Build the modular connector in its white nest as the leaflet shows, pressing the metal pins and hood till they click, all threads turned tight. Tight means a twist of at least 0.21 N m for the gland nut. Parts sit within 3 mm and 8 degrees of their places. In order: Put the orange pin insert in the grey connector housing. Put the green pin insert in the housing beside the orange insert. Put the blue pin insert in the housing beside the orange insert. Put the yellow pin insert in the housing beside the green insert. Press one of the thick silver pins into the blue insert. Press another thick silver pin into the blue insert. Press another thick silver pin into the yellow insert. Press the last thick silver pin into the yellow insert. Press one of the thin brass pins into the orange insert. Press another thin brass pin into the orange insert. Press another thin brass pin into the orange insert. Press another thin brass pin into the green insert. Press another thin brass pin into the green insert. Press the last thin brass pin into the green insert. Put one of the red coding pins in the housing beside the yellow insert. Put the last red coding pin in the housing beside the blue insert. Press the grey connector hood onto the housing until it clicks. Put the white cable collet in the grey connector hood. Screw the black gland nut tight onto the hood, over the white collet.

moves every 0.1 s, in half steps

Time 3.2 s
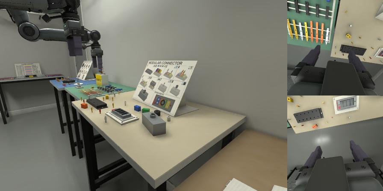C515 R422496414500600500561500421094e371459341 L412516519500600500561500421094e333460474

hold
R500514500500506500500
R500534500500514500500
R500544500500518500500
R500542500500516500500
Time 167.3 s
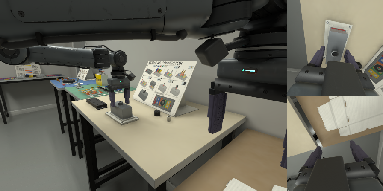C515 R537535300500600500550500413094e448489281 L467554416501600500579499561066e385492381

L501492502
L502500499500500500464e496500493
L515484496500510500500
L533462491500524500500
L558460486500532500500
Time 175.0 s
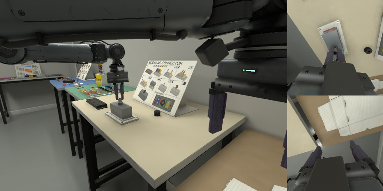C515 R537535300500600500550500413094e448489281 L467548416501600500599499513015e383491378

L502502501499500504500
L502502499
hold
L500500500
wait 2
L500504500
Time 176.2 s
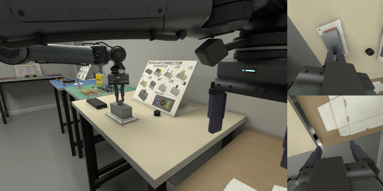C515 R537535300500600500550500413094e448489281 L467551416500600500599500514015e384491380

hold
hold
L500502500500500500511
hold
hold
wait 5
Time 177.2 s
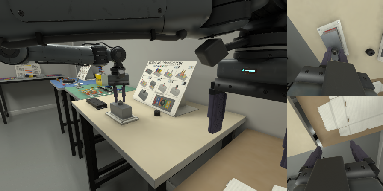C515 R537535300500600500550500413094e448489281 L467551416500600500599500514026e384491380

L509482502500496500522
L521468502500492500500
L555472503500482500500
L587486505500474500500
L605494506500470500500
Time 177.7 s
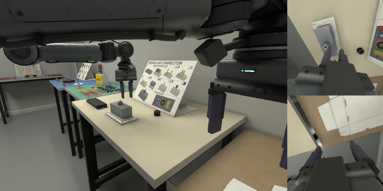C515 R536535300500600500550500413094e448489281 L479546417500600500596500526035e394492385

L605498506500470500500
L605498504500470500500
L603502504500470500500
L592524503502470499500
L573546502501472498500
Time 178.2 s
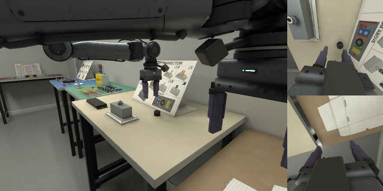C515 R537535300500600500550500413094e448489281 L507548419499600501585500553048e421489393

L542560501499480498500
L515562500499490498500
L500548500
L496530501
L498512501500500500500
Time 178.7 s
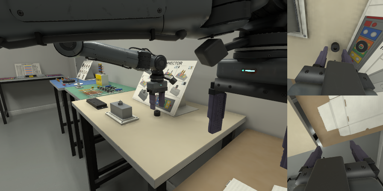C515 R537535300500600500550500413094e448489281 L512561419500600500579500561048e429486392

hold
L500500500
hold
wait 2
L501512502
L501524502
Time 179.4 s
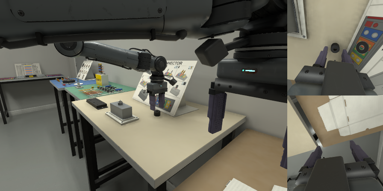C515 R537535300500600500550500413094e448489281 L512563419500600500579500561048e429486392

L502528499
L502528499499500498460
L500520500499500498460
L498512501502500499460
L500506500502500499460
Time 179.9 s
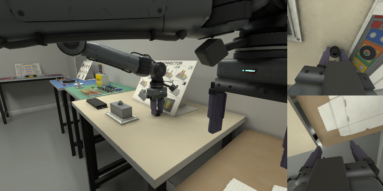C515 R537535300500600500550500413094e448489281 L512569419501600500579499561032e431485392

L500504500500500500500
hold
hold
hold
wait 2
L500484500500496500500
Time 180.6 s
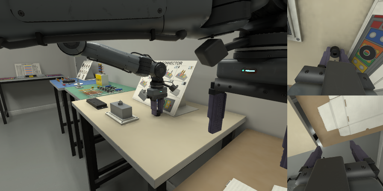C515 R537535300500600500550500413094e448489281 L512568419500600500579500562031e431485392

L498462499500492500500
L492436500500488500500
L485418500500482500500
L468414498501478502500
L451420495501476502500
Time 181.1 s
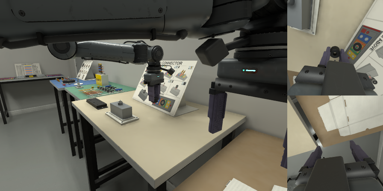C515 R537535300500600500550500413094e448489281 L507548419501600501568499573031e423488392

L428442493499476502500
L413468493499476502500
L402486492498476501500e407516493
L400498493500476500500e403512486
L402504492501476502500
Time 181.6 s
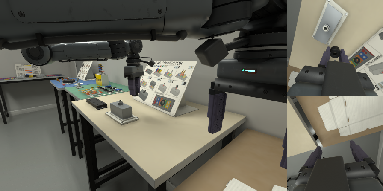C515 R536535300500600500550500413094e448489282 L483542417501600501550499587031e400492392

L409506492499478502500
L424510494498482501500
L443516497500486500500
L468518498501492502500
L490518501501496502500
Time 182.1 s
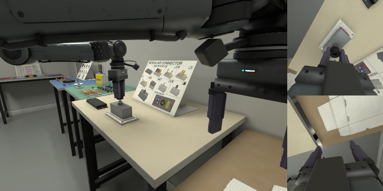C515 R536535300500600500550500413094e448489281 L467546415500600500538500593031e383492387

L500510500
L500504500
hold
hold
hold
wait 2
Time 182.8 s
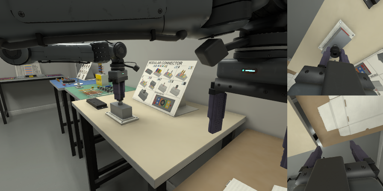C515 R537535300500600500550500413094e448489281 L467547416500600500537500593031e383492387

L502506499515500494500
L501512498528500488500
L496512495522500490500
L497506497509500493500
L501502498
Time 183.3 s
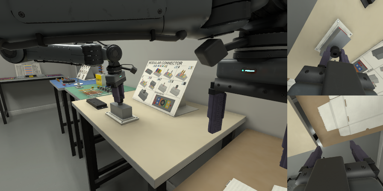C515 R537535300500600500550500413094e448489281 L467549415507599515537484592031e376490395

L502504499500500500500
L501504502
L501502504
L501500504
L501500504
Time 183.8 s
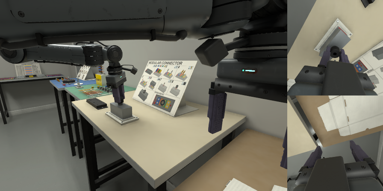C515 R537535300500600500550500413094e448489281 L467549415507599515537484592031e377490394

L503500503493500504500
L501502504485500506500
L501502502481500507500
L501502502483500507500
L500502500489500505500
